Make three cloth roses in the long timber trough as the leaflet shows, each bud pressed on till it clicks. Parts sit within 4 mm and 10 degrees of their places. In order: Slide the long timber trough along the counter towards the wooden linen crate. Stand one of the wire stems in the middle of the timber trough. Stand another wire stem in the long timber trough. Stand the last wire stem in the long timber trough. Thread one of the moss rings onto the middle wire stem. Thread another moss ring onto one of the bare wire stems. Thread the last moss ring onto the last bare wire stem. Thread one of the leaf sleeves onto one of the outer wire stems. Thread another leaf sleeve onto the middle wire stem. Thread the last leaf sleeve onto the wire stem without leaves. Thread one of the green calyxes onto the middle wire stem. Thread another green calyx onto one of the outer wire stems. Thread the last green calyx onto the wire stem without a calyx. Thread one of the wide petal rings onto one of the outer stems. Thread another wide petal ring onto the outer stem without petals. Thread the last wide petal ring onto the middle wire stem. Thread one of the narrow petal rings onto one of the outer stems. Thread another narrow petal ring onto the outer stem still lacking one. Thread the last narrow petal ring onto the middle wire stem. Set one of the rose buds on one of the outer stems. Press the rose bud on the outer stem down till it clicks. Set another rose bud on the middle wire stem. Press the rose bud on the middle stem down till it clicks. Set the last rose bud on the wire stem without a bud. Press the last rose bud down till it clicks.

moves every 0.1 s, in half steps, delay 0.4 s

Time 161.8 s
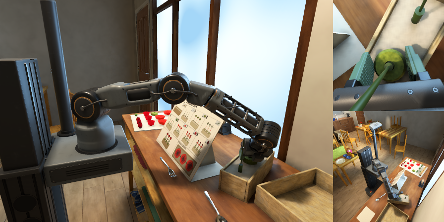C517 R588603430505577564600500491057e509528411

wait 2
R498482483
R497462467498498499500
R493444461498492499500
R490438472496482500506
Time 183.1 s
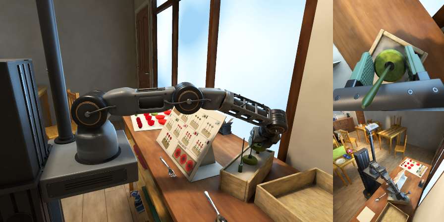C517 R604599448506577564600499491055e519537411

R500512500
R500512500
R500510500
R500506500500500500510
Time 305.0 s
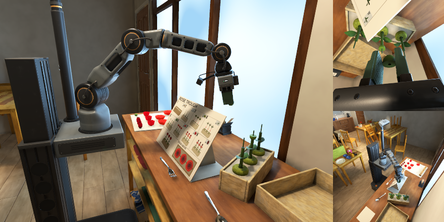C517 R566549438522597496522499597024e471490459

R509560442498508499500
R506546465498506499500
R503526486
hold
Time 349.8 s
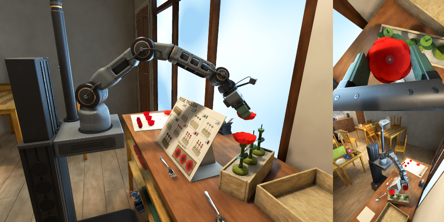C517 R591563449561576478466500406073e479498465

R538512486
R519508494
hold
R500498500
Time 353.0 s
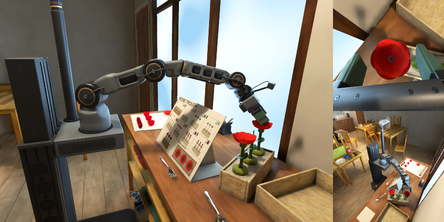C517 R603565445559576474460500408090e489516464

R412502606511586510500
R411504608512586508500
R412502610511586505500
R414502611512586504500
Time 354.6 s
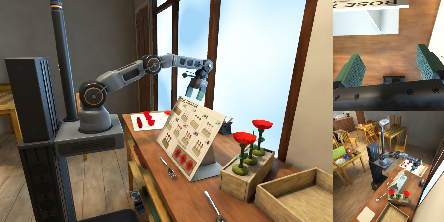C517 R538566535464592485464501593094e481514503

R457552632505584512500
R459552632507582513500
R460552630508582511500
R462554631509584509500
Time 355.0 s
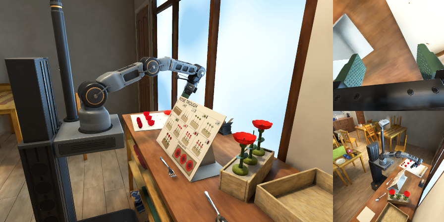C517 R527575562457590509523501597094e478519510

R462550631510584507500
R465552628512584508500
R468554627513584504500
R468554627513584502500
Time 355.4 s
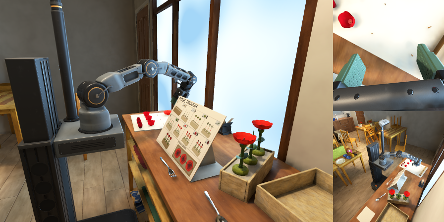C517 R518586589464586537573500569094e474520517

R467550624513582500500
R472550611512574499500
R476548593512562499500
R482542567510546498500
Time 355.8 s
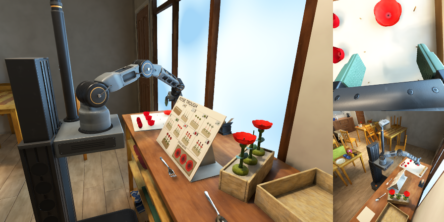C517 R511596615490581558599500517094e466522526

R488538546508530497500
R495524524504516497500
hold
hold
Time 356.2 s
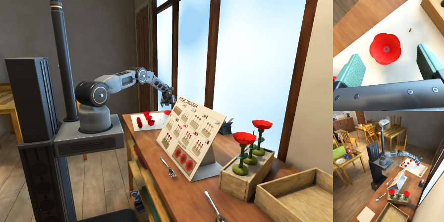C517 R506606635517577562596500473094e457535536

hold
R501518503
R500536504
R500546504
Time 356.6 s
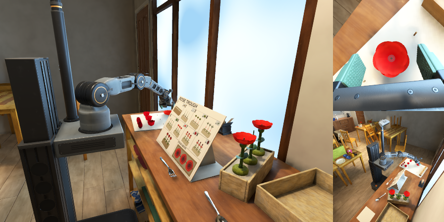C517 R505609638522576562594500466094e455540538

R501538503
R500524500
hold
hold
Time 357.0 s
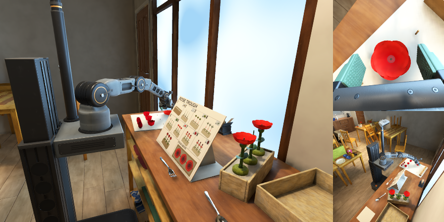C517 R505615638522576561594500466094e455547538

R500500500500500500460
R500500500500500500460
R500500500500500500460
hold
R500500500500500500460
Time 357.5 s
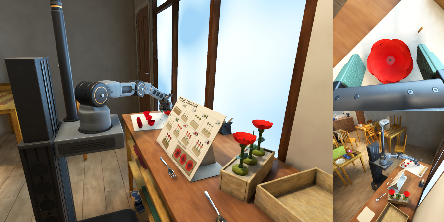C517 R505618638522576562594500466094e455551538

R500500500500500500460
R500500500500500500490
R500500500500500500490
R500500500500500500490
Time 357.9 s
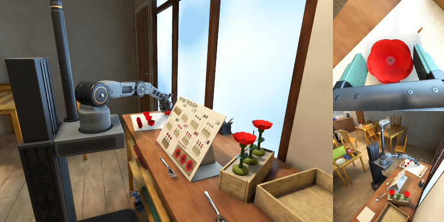C517 R505618638522576562594500466078e455551538

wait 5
R501476498
R502450496
R507432477500502500500
R513432451499504502500
R524424420500508500500
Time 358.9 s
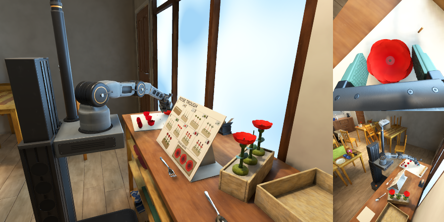C517 R505618638522576561594500466077e455550538

R529422396500510500500
R532422386499510502500
R533424385497510501500
R535426385497510501500
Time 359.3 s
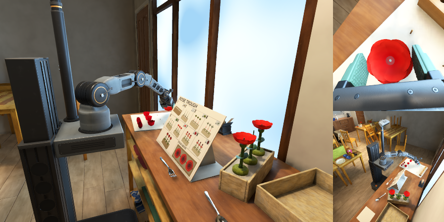C517 R507604632523575562593500464077e457525534

R535424384498510499500
R535424384500510500500
R533424385499510502500
R533424385499510502500
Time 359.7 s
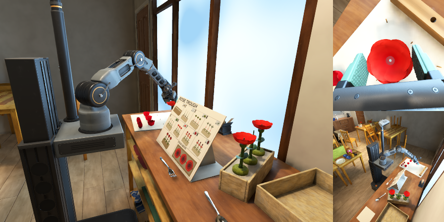C517 R514588610528575560591500457077e457501520

R535426385500510500500
R537428385500510500500
R536432382497510501500
R536440377497510501500
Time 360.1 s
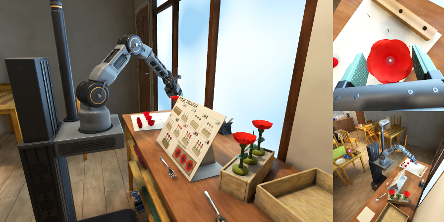C517 R521571586532575558587500451077e454486504

R538448374500510500500
R541460373500512500500
R541468368500512500500
R542478367499510502500
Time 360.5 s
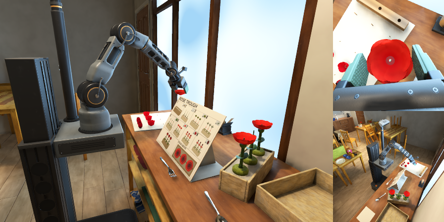C517 R528557562536575555584500445077e448477490

R543486365499510502500
R543494365498510499500
R543500365498512499500
R543500365500512500500
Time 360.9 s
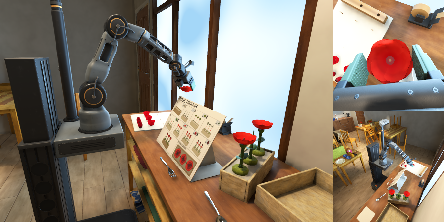C517 R536548535540575552579500439077e445473479

R543500363500510500500
R543500363500510500500
R542500362500510500490
R541500364498510499490
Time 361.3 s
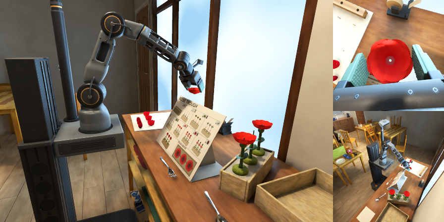C517 R545547507544575549574500433077e447473472

R543502365498510499490
R543500365500512500500
R542500367500512500500
R540500366498510499500
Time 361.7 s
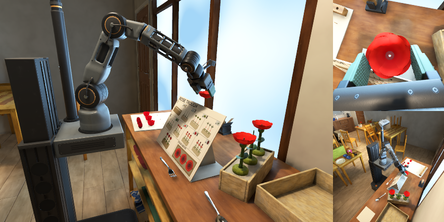C517 R554547478547575546569501428073e453476464

R542502367498510499500
R543508365500512500500
R540520370500512500500
R533546398500512500500
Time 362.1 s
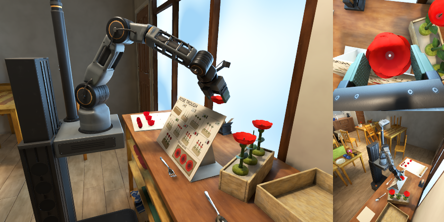C517 R562547450550575542564500423073e461483453

R527570433500512500500
R526566475
R525548504498504499500
R516524512
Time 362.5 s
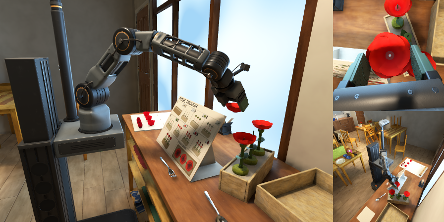C517 R570550422553576538558500419073e470496441

hold
hold
hold
R516500512
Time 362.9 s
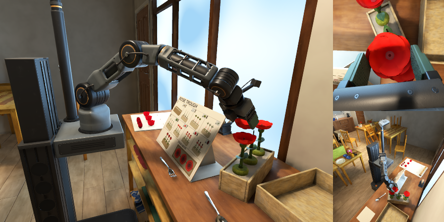C517 R575562418555576535554500416073e475503438

R535500524
R547502530
R549504531
R537508525501500498500
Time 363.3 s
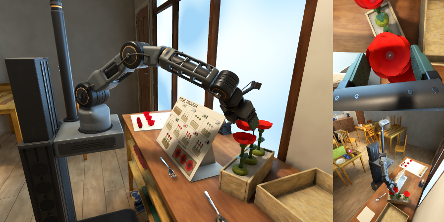C517 R576563418555576535554500416073e475503439

R525514517
R512510508
hold
R500500500
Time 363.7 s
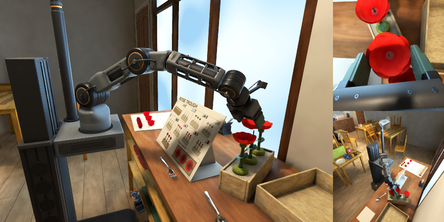C517 R585563424555576535554500416073e481511441

R500500500
hold
R500504500
R500508500
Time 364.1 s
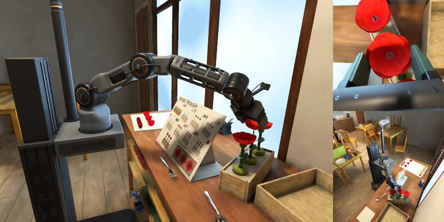C517 R587565426555575535554500416073e482512441

R500512500
R500512500
R500510500
R500510500
R500510500
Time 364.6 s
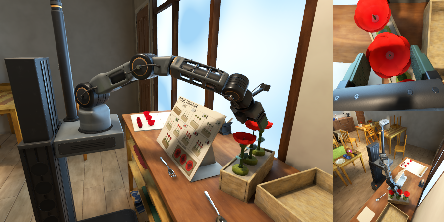C517 R587566426555575535554500416073e482513441

R500510500
R500510500
R500510500
R500510500
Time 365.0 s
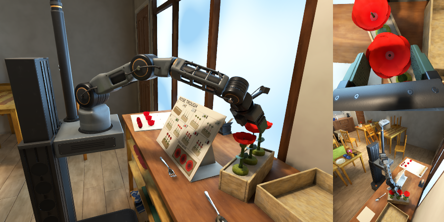C517 R587569426555575536554500416073e483514441

R500510500500500500517
hold
hold
hold
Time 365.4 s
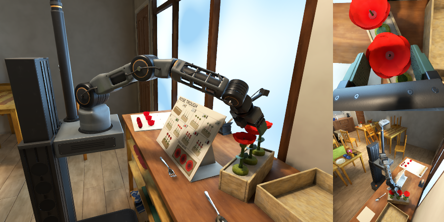C517 R587571426555575535554500416073e483514441

hold
hold
hold
hold
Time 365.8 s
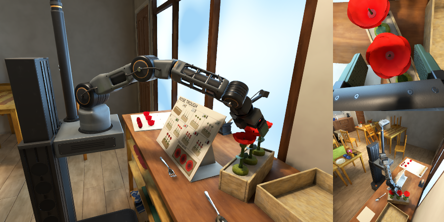C517 R587572426555575535554500416090e483515441

R500476500
R496454507499498502479
R483444530498492504500
R468450560495484506500
R453456590493474510500
R441460614490468511500
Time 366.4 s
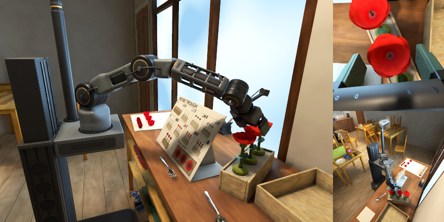C517 R587567426555576536554500416090e482513441

R435466622489466513500
R432470623489466513500
R432470623488464512500
R434470624488464512500
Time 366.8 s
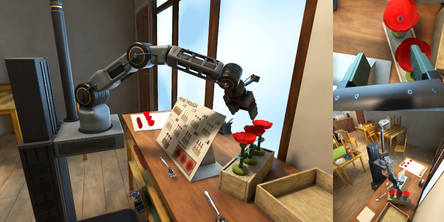C517 R578558443545580540567500426069e477499449

R434470624486464511500
R435470622487464509500
R433470621487464509500
R433470621485464508500
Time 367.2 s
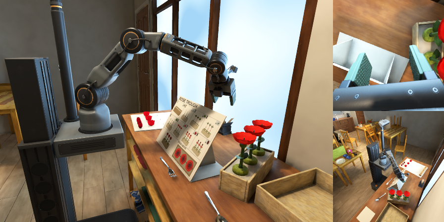C517 R564551469528587541583499444069e468487461

R433476621484464505500
R431484620484464505500
R427496620484464505500
R424508616485462504500
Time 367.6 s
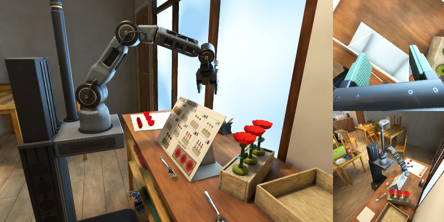C517 R551545494513592537594500467069e461481471

R422522611484462501500
R422534607484462501500
R422546599484464501500
R422556595485466499500
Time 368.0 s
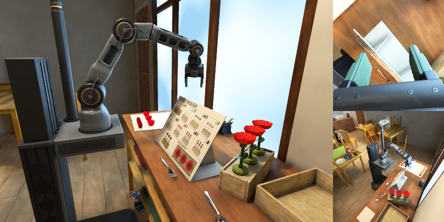C517 R536544518502596527600500492069e455478481

R422562591484466496500
R422566591485466495500
R422568589485466495500
R422566589487466496500
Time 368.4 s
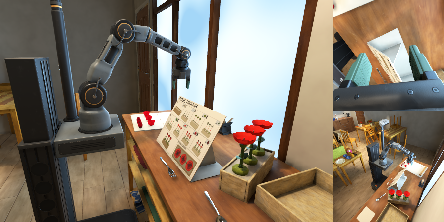C517 R519553540497599515598500519069e451478490

R422564589487466494500
R424564590486466493500
R423566591487464491500
R425566592488464492500
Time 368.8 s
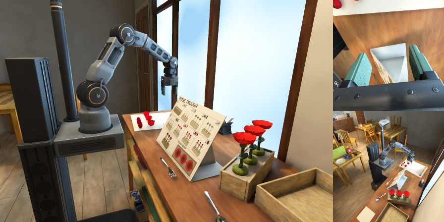C517 R503567559499600503591500542069e449482502

R426566591489466490500
R427566589490468488500
R433562581492470489500
R446558569493474492500
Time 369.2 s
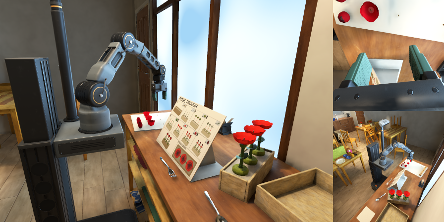C517 R486581578505600493577500564069e445490517

R463550548496482494500
R478540531498488495500
R488522514
hold
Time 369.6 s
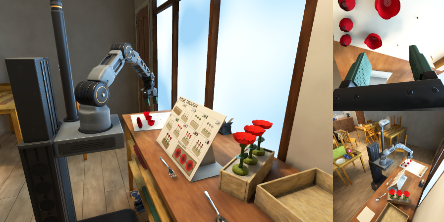C517 R472594595514598488561501579069e440502531

hold
hold
hold
R504518502
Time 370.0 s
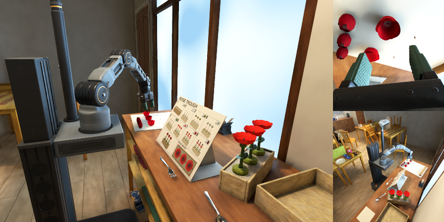C517 R469599599517598488557500582069e438507535

R503536504
R503546504
R501544503
R502544501
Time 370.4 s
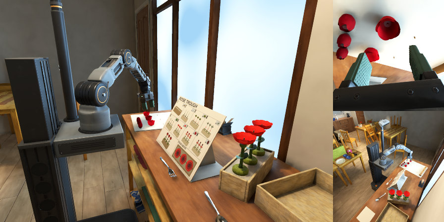C517 R469600599517598488557500582069e438508535

R500544500
R500540500
R500532500
R500518500
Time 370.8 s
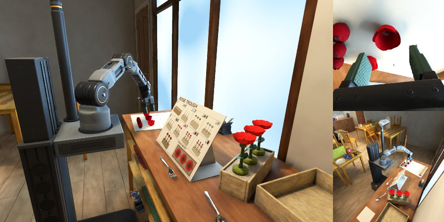C517 R469610599517598488557500582069e439514538

hold
hold
R500500500500500500460
R500500500500500500460
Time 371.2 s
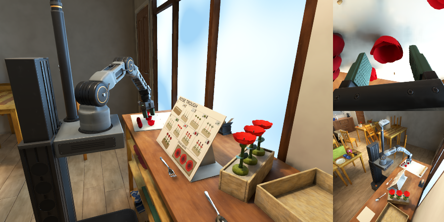C517 R470617599517598488557500582069e440518539

R500500500500500500460
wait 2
R501500498500500500460
R501500498500500500460
R500500500500500500490
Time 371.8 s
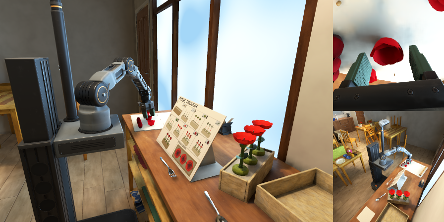C517 R469617600517598488557500582063e440518539

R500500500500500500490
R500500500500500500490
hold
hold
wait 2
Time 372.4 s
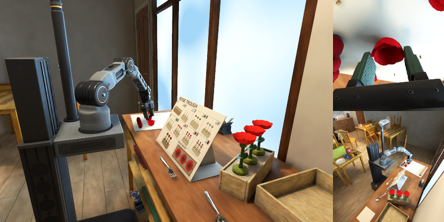C517 R470617599517598488557500582052e440518539

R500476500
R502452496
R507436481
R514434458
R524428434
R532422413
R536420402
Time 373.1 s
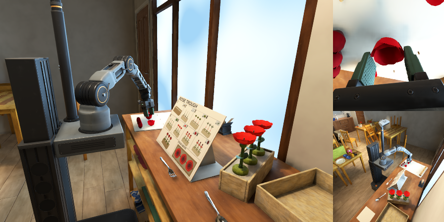C517 R470611599518598488557499582052e439512537

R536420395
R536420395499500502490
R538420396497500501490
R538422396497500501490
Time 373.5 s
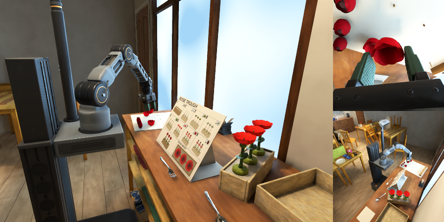C517 R475595585517598489557499582053e440494524

R537422398
R537422398
R538422396
R538424396
